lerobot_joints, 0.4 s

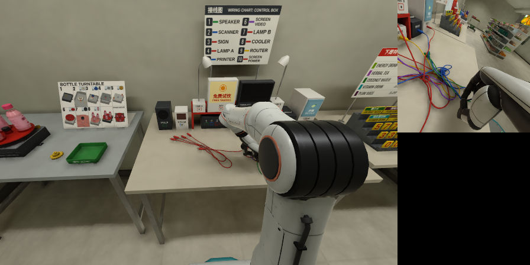R joints 1 12 106 -64 84 100, 570 -151 52, 13 -4 -99, -27 -96 0, 0, tips 25 57 155, 27 73 157, 10 64 89, -14 61 79, -31 60 72. Torso joints 341. Base. Head -3 37. Camera 28 152 622, 80 -4 -60, -5 -100 0
{"j1.pos": 0.9, "j2.pos": 12.0, "j3.pos": 106.5, "j4.pos": -64.3, "j5.pos": 83.5, "j6.pos": 100.3, "grip.pos": 0, "thumb_x.pos": 24.7, "thumb_y.pos": 57.0, "thumb_z.pos": 154.6, "index_x.pos": 26.7, "index_y.pos": 72.9, "index_z.pos": 156.6, "middle_x.pos": 9.6, "middle_y.pos": 64.0, "middle_z.pos": 88.6, "ring_x.pos": -14.2, "ring_y.pos": 60.9, "ring_z.pos": 79.3, "little_x.pos": -31.1, "little_y.pos": 59.7, "little_z.pos": 71.9, "t1.pos": 340.8, "forward.pos": 0.0, "left.pos": 0.0, "turn_left.pos": 0.0, "pan.pos": -2.9, "tilt.pos": 36.9}

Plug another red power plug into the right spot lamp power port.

{"j1.pos": 2.2, "j2.pos": 11.6, "j3.pos": 104.7, "j4.pos": -64.6, "j5.pos": 84.4, "j6.pos": 97.2, "grip.pos": 0, "thumb_x.pos": 25.2, "thumb_y.pos": 66.7, "thumb_z.pos": 149.9, "index_x.pos": 28.4, "index_y.pos": 63.3, "index_z.pos": 151.2, "middle_x.pos": 9.6, "middle_y.pos": 64.0, "middle_z.pos": 88.5, "ring_x.pos": -14.9, "ring_y.pos": 60.7, "ring_z.pos": 79.5, "little_x.pos": -30.4, "little_y.pos": 59.7, "little_z.pos": 71.8, "t1.pos": 340.8, "forward.pos": 0.2, "left.pos": 0.0, "turn_left.pos": 0.0, "pan.pos": -2.9, "tilt.pos": 36.9}
